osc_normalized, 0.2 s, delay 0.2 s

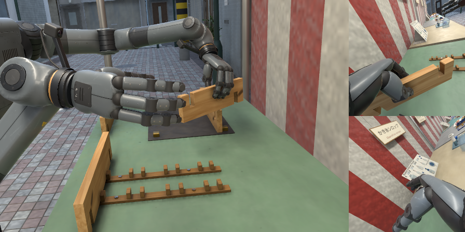R 533 -257 1091, 89 43 -15, 43 -90 -5, 96, tips 17 -13 122, 29 106 123, 6 107 125, -18 107 121. L 659 210 958, -15 -28 -95, -66 74 -12, 12, tips 17 -29 123, 24 -57 125, 6 -58 124, -13 -57 121. Base. Camera 576 -745 1196, -5 95 -30, 100 3 -7

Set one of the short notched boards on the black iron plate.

[0.000, 0.000, 0.000, 0.000, 0.000, 0.000, -1.00, 0.000, 0.000, 0.000, 0.000, 0.000, 0.000, 0.000, 0.000, 0.000, 0.000, 0.000, 0.000, -0.124, 0.132, 0.048, -0.004, 0.005, -0.233, 0.99, 0.000, 0.000, 0.000, 0.000, 0.000, 0.000, 0.000, 0.000, 0.000, 0.000, 0.000, 0.000, 0.000, 0.000, 0.000]
